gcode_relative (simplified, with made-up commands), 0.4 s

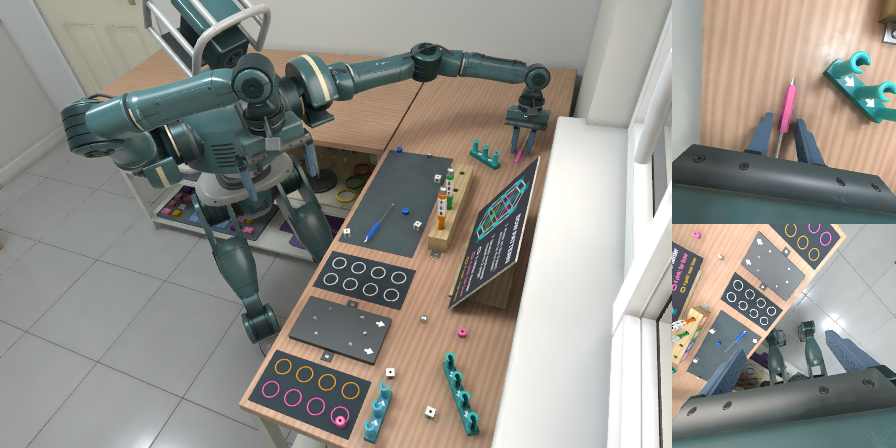R 416 -17 1100, 0 0 -100, 0 -100 0, 110. L 306 720 776, 15 -23 -96, -84 -54 0, 30. Base. Camera 1105 -186 1638, -68 25 -69, 46 88 -13

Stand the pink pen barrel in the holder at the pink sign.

T2 G91 G1 X0.0 Y0.0 Z0.4 A0.0 B0.0 C0.0 S0.3
